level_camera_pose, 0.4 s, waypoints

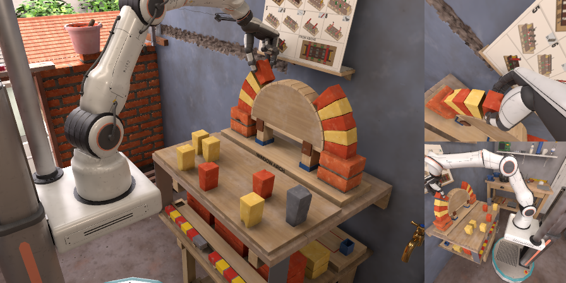R 196 361 1340, 13 98 -17, 81 0 58, 50, tips 22 30 177, 33 101 178, 10 101 178, -14 61 79, -31 60 72. Base. Camera 709, 0 46 89, 100 1 0
R549590585513598483581500558050t500500500i500500500m500500500r500500500l500500500 B500500500

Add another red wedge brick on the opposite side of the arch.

R549594585513598483581500558034t502534491i498484496m499484495l501500501
